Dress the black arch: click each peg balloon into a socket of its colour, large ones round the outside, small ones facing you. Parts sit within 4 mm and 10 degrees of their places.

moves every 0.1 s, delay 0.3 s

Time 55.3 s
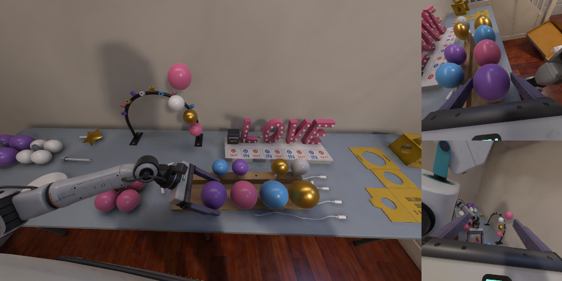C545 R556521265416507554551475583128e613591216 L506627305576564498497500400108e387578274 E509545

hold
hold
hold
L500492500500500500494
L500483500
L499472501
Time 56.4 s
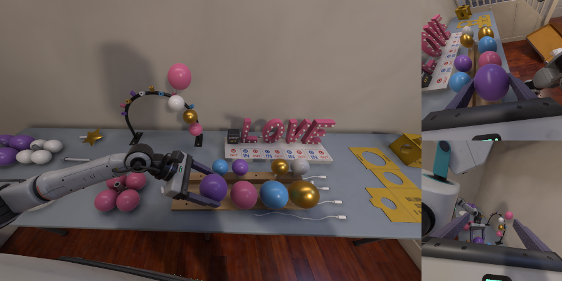C545 R556521265416507554551475583128e613591216 L506612305577564498498499400091e386574276 E509545

L485452515499492496500
L483453517498490495500
L481454519498489495500
L479456521499488495500
L476458523499488495500
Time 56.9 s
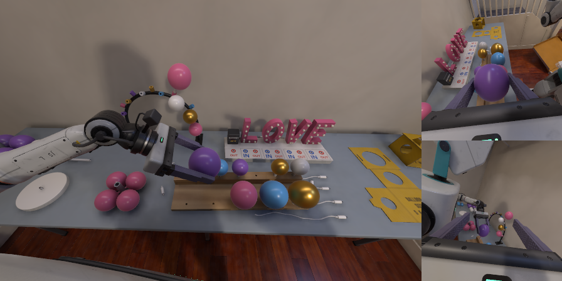C545 R556521265416507554551475583128e613591216 L499585312580560508512498401091e379563276 E509545

L474460525498488494500
L473462526498488494500
L471464527499489495500
L469466528499489496500
L468468530499488495500
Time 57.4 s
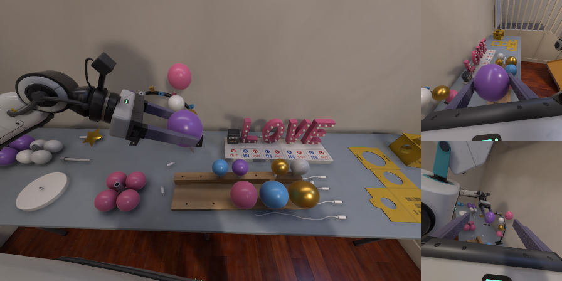C545 R556521265416507554551475583128e613591216 L485561325582552525534492406091e372551270 E509545

L466471531498488495500
L465474531498488495500
L464477533499488495500
L462480534499488495500
L461483534499488495500
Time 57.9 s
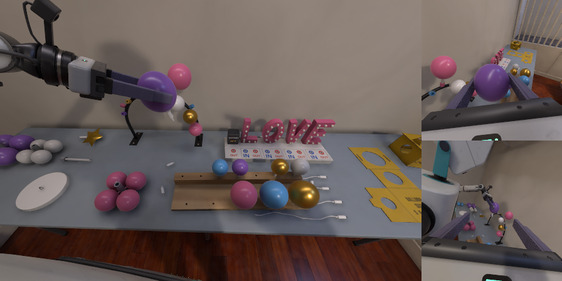C545 R556521265416507554551475583128e613591216 L467543341579546541552485416091e368544264 E509545

L461486535499488496500
L460490535498488496500
L459494535498487495500
L459497536499487495500e501499503
L459501536499488495500e502500505
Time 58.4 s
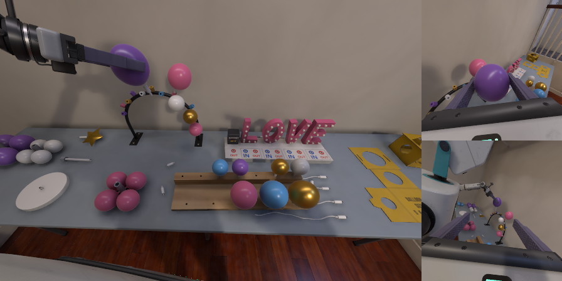C545 R556521265416507554551475583128e613591216 L446533360572540557568477430091e367543263 E509545

L459505536499488496500
L459509535499488496500
L461512534499490496500
L462516534499491497500
L464521533499493498500
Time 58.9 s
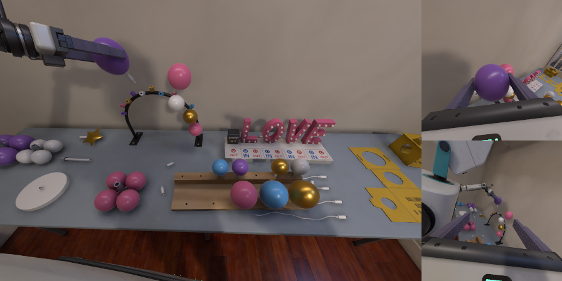C545 R556521265416507554551475583128e614591216 L423533380561536571579468448091e369543266 E509545

L467524530499495498500
L474524525500496499500
L482522519500497500500
L493518511
L502514505
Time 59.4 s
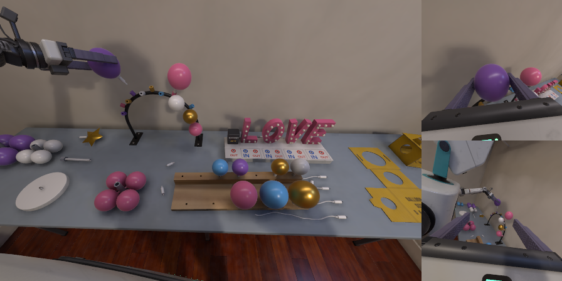C545 R556521265416507554551475582128e614591216 L403544397554534577583462459091e374548275 E509545

L503508502
hold
hold
hold
L500502500
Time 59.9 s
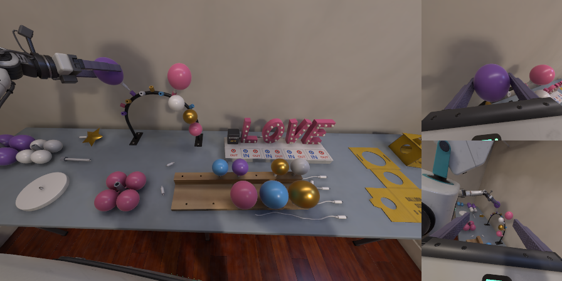C545 R556521265416507554551475583128e614591216 L401552402552534578584463460093e377551279 E509545

L501504500
L503506501
L504508502500500500490
L506511502
L507515502
L507516502
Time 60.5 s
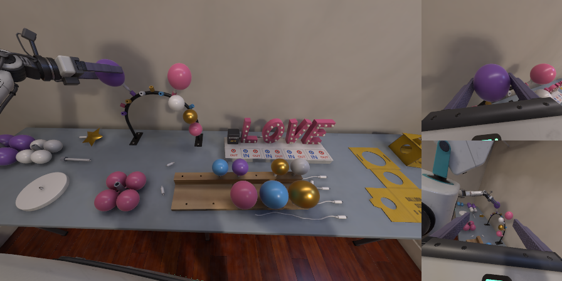C545 R556521265416507554551475583128e614591216 L402554402552534578584463460093e377552278 E509545

L509520503
L511525504
L512528504
L512530504
hold
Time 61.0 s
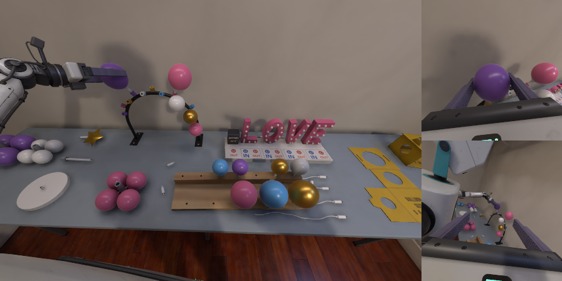C545 R556521266416507554551475582128e613591217 L403556404552531580584463460093e377554279 E509545

hold
L509522503
L506515501
L504510501
L503506500497502501515
L503505500
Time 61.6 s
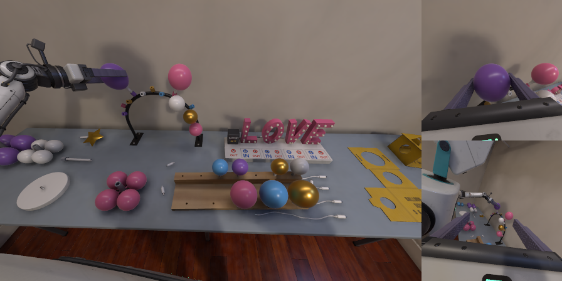C545 R556522266416507554551475582128e613591217 L403556404551530580584463460093e377555278 E509545

L503505500498501501500
L502505500
hold
R499500500
L499499499
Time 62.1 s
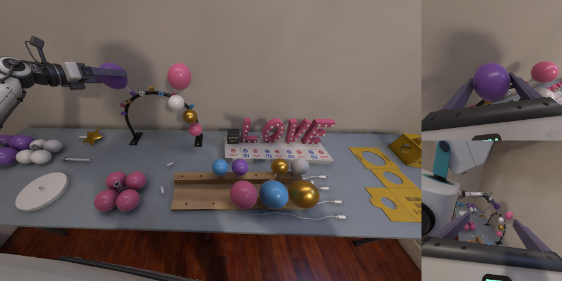C545 R556521265416507554551475583128e614591216 L404558403552534578584463460108e377554277 E509545

R500501500 L497497494
L492494487
L485491478
L482490471
L491493466
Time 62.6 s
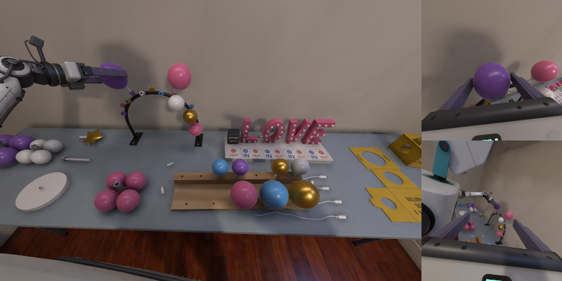C545 R555521266416507554551475583128e614591216 L403557402552534578584463460108e376553276 E509545

L505499464
L520506464
L531512464500501500500
R501500500 L537517465
L537520467
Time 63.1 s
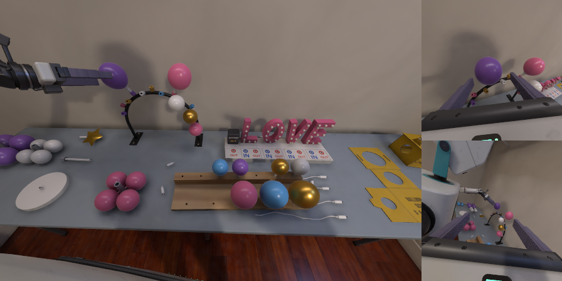C545 R555521265416507554551475583128e614591216 L398553385552534578584463461108e366545259 E509545

L537519468500503500500
L539520468501506501500
L541520469501509503500
L543520470502512505500
L543521470502515506500
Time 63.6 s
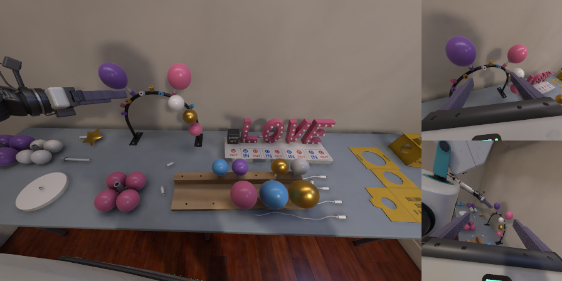C545 R556521265416507554551475583128e613591216 L417562366553534578584463459108e363522243 E509545

L543521469502516506500
L543521469502517506500
L543521470503517506500
L543522471503516507500
L543522471502516507500
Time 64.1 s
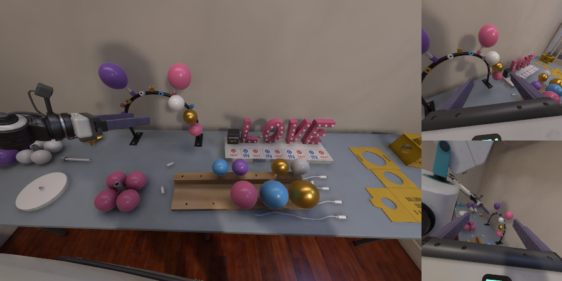C545 R556521265416507554551475583128e614591216 L441574349566537565575473440108e363525242 E509545

L543522470502517506500
L542522471503517506500
L541522472503516507500
L542522472503516507500
R500500500 L542522473503516507500
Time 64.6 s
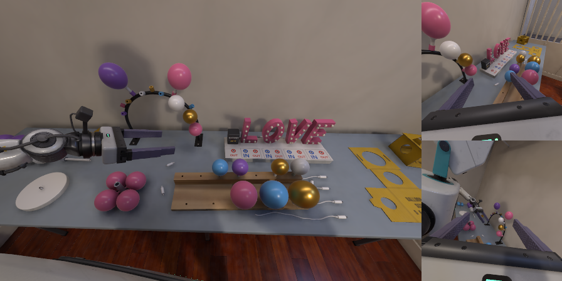C545 R556521265416507554551475583128e613591216 L465586332579543544555485418108e363535250 E509545

L542523473503516507500
L542523473502515507500e521538526
L541523473502514506500e525534526
L540522475502511504500
L539521478501507503500
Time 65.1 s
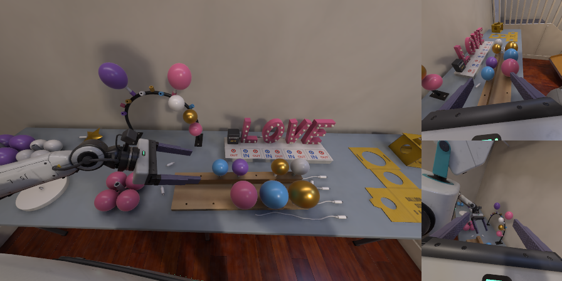C545 R556521265416507554551475583128e614591216 L489598317583551522528496404108e370558261 E509545

L530517485501504502500
L520512492
L509506496
L502501499
L500500500
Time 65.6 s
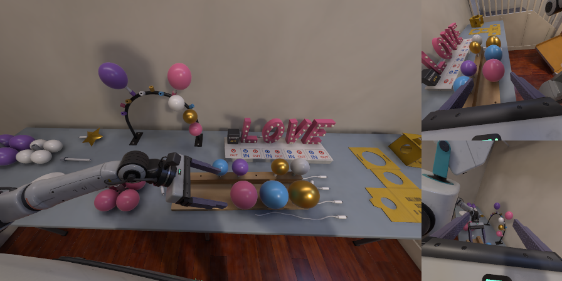C545 R555521265416507554551475583128e614591216 L509609305582557509511500401108e385576272 E509545

hold
hold
L506504501
L514510502
L525518502
L532523503
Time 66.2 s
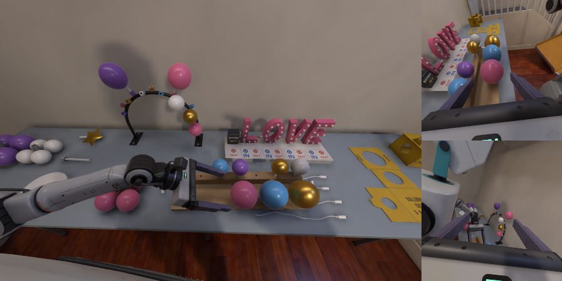C545 R556521265416507554551475583128e614591216 L512611303582557509510500401108e387578273 E509545

L533523503
L529521503
L522516502
L515511502500500500500
L508506501
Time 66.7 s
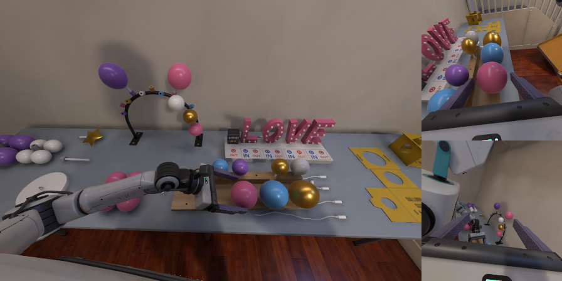C545 R555521265416507554551475583128e614591216 L528622305582557508510500401108e400589276 E509545

hold
L500500500
L500500500500500500479
hold
hold
hold
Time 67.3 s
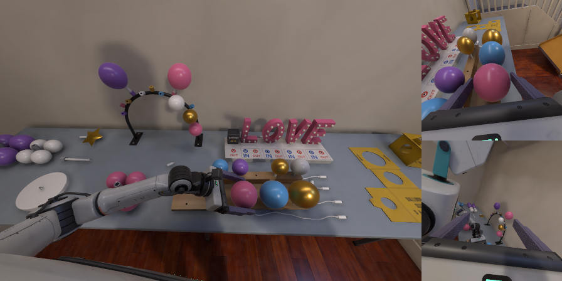C545 R556521265416507554551475583128e614591216 L534626306582557508510500400108e407593277 E509545

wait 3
L500500500500500500494
hold
hold
L500492500
L499483499
L492474498
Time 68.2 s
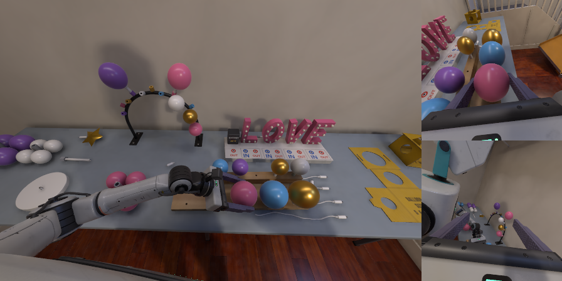C545 R556521265416507554551475583128e614591216 L534626306582557508510500400091e407593277 E509545

L484469497499499500500
L471470496499497499500
L460473497498495497500e458477487
L453476498496494496500
L451478501496492495500
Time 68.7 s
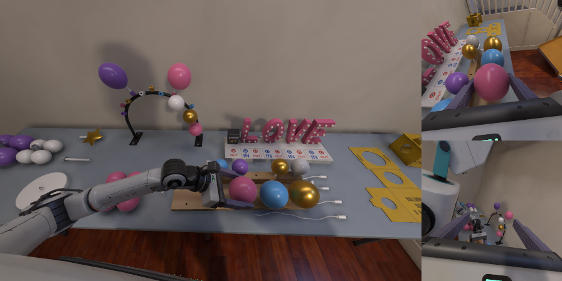C545 R556521265416507554551475583128e613591216 L530616305581557508511499401091e404590278 E509545

L451481505495489494500
L451483509494487493500
L451484512494486493500
L453485513494486493500
L465489510495489495500
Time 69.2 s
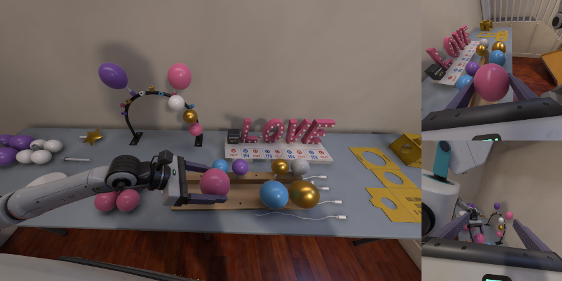C545 R556521265416507554551475583128e613591216 L505603305584552517525492404091e378573266 E509545

L478494508497493497500
L484496507498495497500
L485496507498495497500
L485496506498495498500
L485496505498495498500
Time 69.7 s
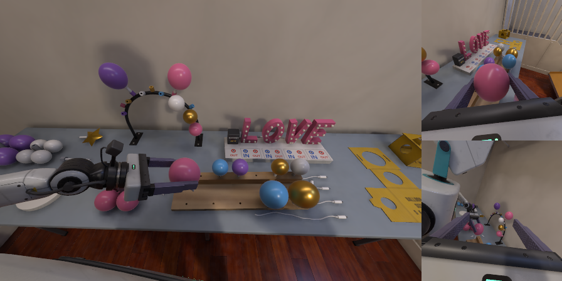C545 R556521265416507554551475583128e613591216 L483596310584545531544479413091e364545253 E509545

L484497506498495498500
L482496508498495497500
L481495509498495497500
L482495509498494497500
L482496508497494497500
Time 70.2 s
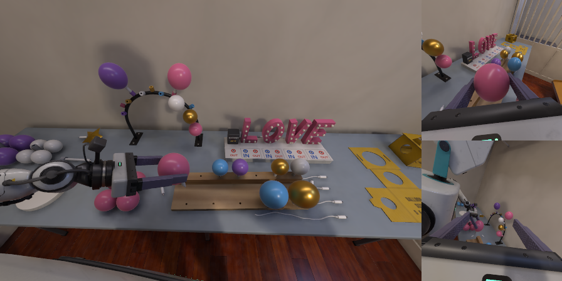C545 R555521265416507554551475583128e613591216 L475594314582543537551473418091e363534249 E509545

L478494510497493497500
L466492517495489495500
L456490524494486493500
L453489527494485492500
L453489528493485492500
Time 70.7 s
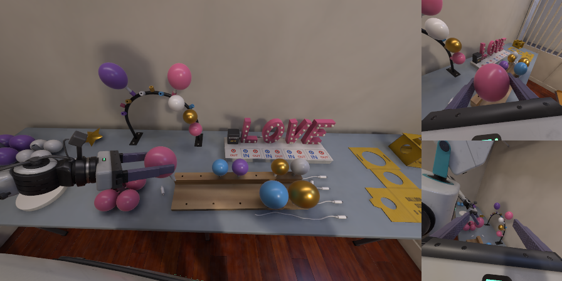C545 R556521265416507554551475583128e613591216 L464591319580541545559466426091e362530241 E509545

L454490530493484493500
L454491531493484493500
L455491532493484493500
L455491534494484493500
L456492535494484493500
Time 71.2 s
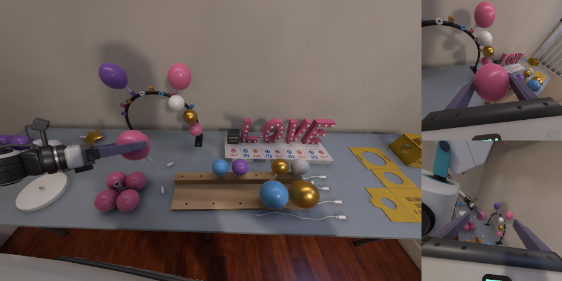C545 R556521265416507554551475583128e613591216 L438585334570537561570449451091e362526232 E509545

L457492535493484492500
L457493536493484492500
L458493537494484493500
L459493538494484493500
L461494537494485493500
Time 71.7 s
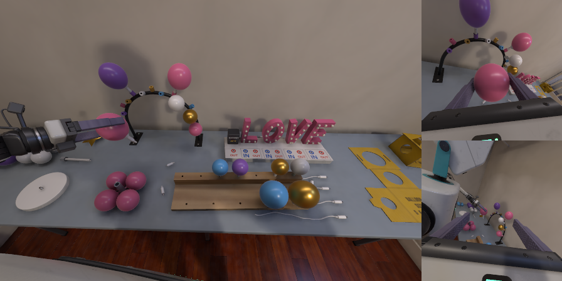C545 R556521265416507554551475583128e613591216 L413580353555537575572433480091e363524235 E509545

L464495536494487494500
L468495534495488495500
L478496525497491496500e501512515
L488497515499495498500e500514508
L494497511500498499500e500515506
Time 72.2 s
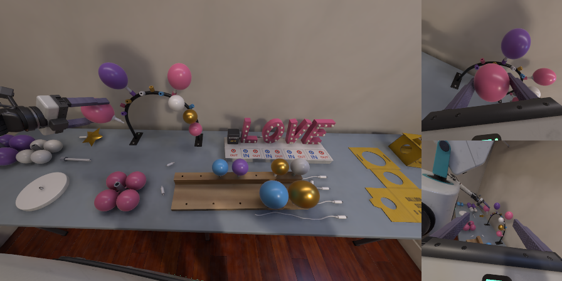C545 R556521265416507554551475582128e613591216 L391577373538541583564424508091e363525246 E509545

L496498510499499499500e499521506
L494498508499499499500e500532501
Re501500500 L492497506501499499500e502550501
L491497509500498499500e509563507
L488500511498496500500e512545512
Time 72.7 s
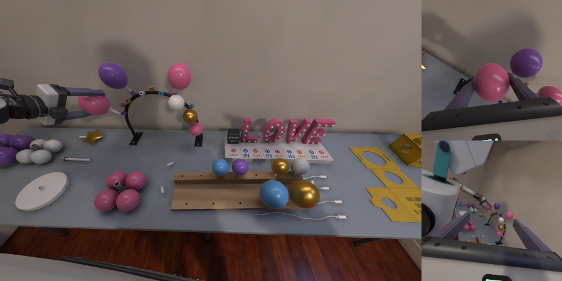C545 R556522265416507554551475583128e613591216 L384576383532542585559421517091e363534252 E509545

L490503511499496499500
L488500514499497499500
L483498521499497500500
L480497528499496500500
L482498528499497499500e520508537
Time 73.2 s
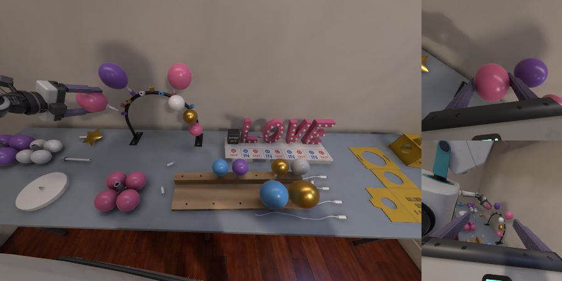C545 R556521265416507554551475583128e614591216 L379575387529543585557420521091e367556256 E509545

L486499524
L494502517
L503505510
L506505504
hold
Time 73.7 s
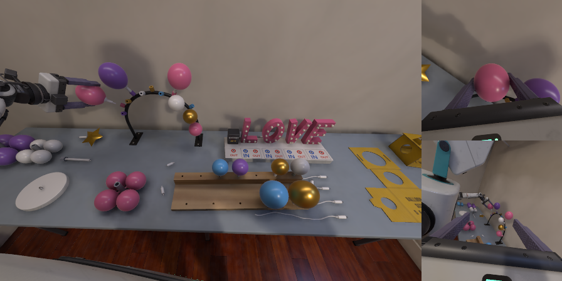C545 R556521265416507554551475582128e614591216 L370575401527544586554420525091e376560273 E509545

hold
L499499500500500500504
hold
hold
L501501500
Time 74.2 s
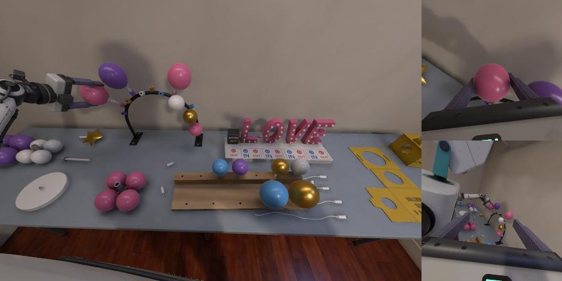C545 R556521265416507554551475583128e614591216 L371577403526544586555420525092e378560276 E509545

L503503500
L505504500
L506505501500500500490
L508506501
L512509502
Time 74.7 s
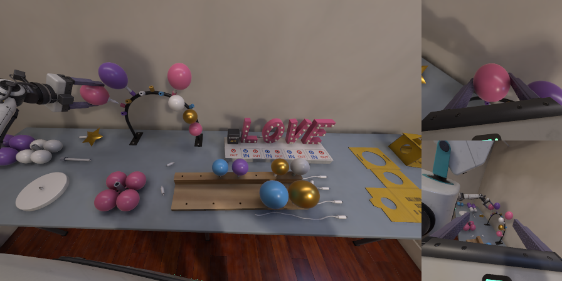C545 R556521265416507554551475583128e614591216 L372577403526544586555420525093e378561275 E509545

L513510502
L514512502
L518516503
L521518503
L522519504
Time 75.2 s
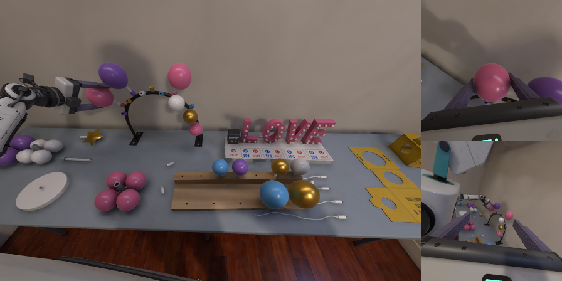C545 R556521265416507554551475583128e614591216 L375580404525544587555420525093e378563274 E509545

R502501502 L523520504
hold
hold
L523519504
L517515502
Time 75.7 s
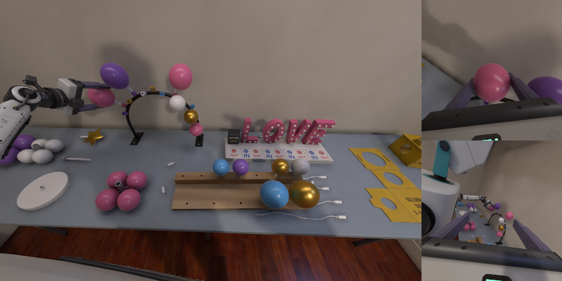C545 R556521266416507554551475582128e614591216 L376580405522542588554420524093e378563274 E509545

L510509501
R501500503 L507506500
L504503500498503499515
L503502500
L503502500
R500500501 L502502500
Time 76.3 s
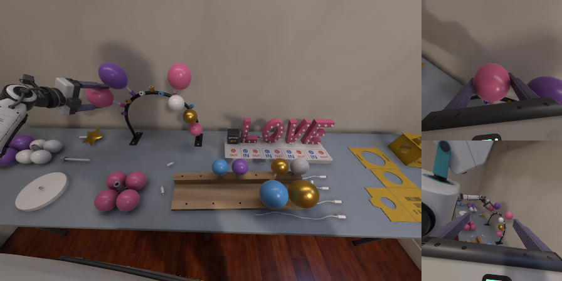C545 R555521265416507554551475583128e614591216 L375580404524543587555420525093e378563274 E509545

hold
hold
L500499499
L498496493
L495492485
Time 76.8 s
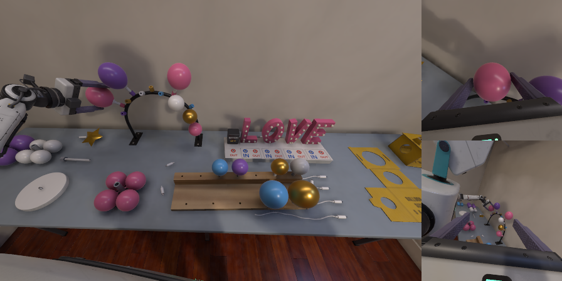C545 R555521266416507554551475583128e614590216 L375580404526544586555420525108e378562274 E509545

R501501499 L494487475
L494485469
L501488472
L509494478500501500500e484478473
L513497481500502501500e488480476
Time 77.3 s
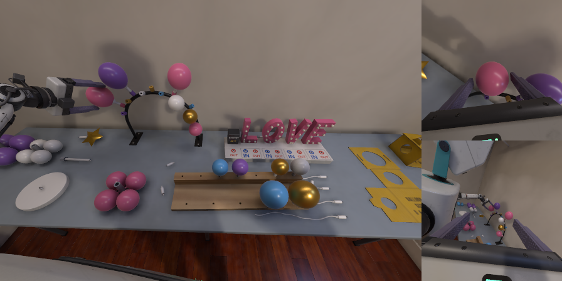C545 R555521266416507554551475583128e614591216 L374578399526544586554420525108e373560267 E509545

L516497481500502501500e492489479
L524500478501504501500e497508480
L530502476501506503500e501522480
L533503474502507504500e503525480
L540503472503510505500
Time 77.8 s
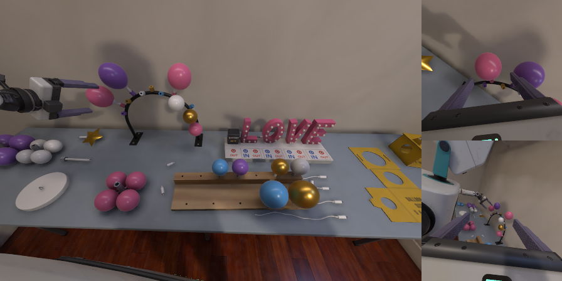C545 R556521265416507554551475583128e614591216 L378572384527544586556420524108e365550252 E509545

L546504470504513507500
L548505471504515508500
L548506472505516509500
L549507473505516509500
L549507474504516508500
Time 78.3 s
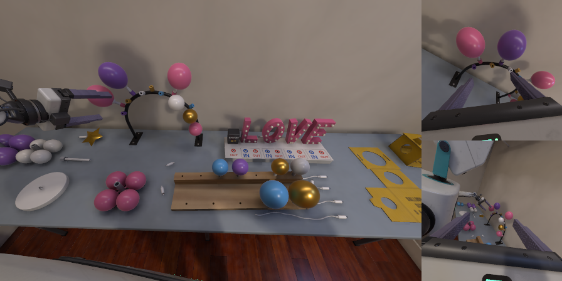C545 R556521265416507554551475583128e614590216 L399574369536543583566425510108e367563241 E509545

L549508474504516508500
L549508474505516509500e500499497
L549508474505517509500
L549509474504517509500
L548508475505516508500
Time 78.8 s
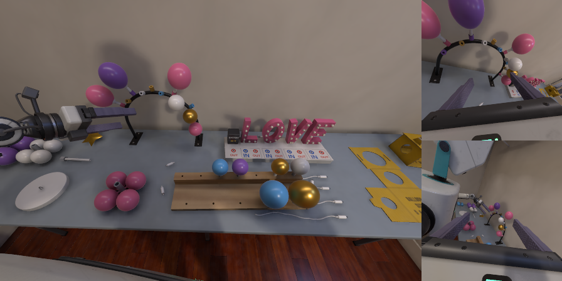C545 R556521265416507554551475583128e614590216 L426577354552543573576438482108e369569236 E509545

L548508475505516508500
L549509476505516509500e493477521
L547509477504515509500e492469527
R500500500 L542509478503514507500e497479527
L538508480504513507500e508513523
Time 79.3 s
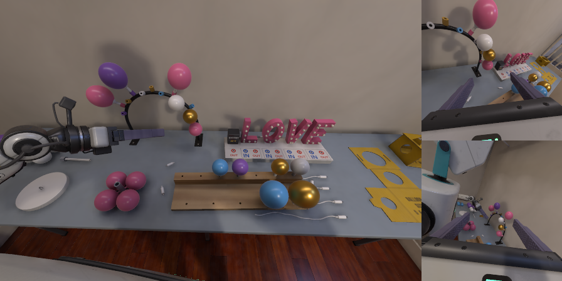C545 R556521265416507554551475583128e614591216 L453582340565547560576455453108e367565239 E509545

L541509479504514508500e519538525
L547510477504516508500
L549511477505516508500
L548511477505516509500
L547512477504516509500
